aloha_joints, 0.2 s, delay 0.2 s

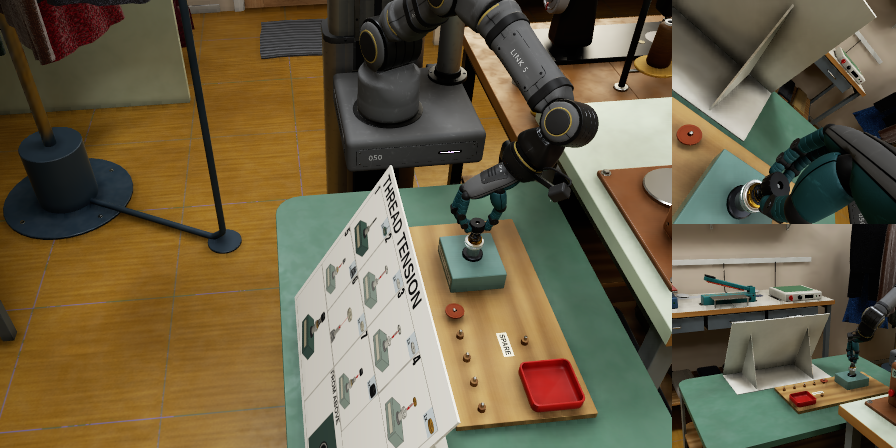R joints -23 39 -4 73 -28 89 128, 511 68 117, 0 0 -100, -22 -98 -1, 17, tips 12 23 104, 20 53 105, 5 53 105. Torso joints 492. Base. Camera 1277 -230 840, -74 7 -67, 11 99 -2
[-0.397, 0.689, -0.063, 1.273, -0.490, 1.555, 2.236, 0.22, 0.012, 0.023, 0.104, 0.020, 0.053, 0.105, 0.005, 0.053, 0.105, 0.492, 0.000, 0.000, 0.000]

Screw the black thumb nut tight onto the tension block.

[-0.304, 0.993, -0.126, 0.761, -0.134, 1.996, 2.731, 0.03, 0.014, 0.038, 0.100, 0.019, 0.045, 0.102, 0.005, 0.046, 0.102, 0.492, 0.000, 0.000, 0.000]
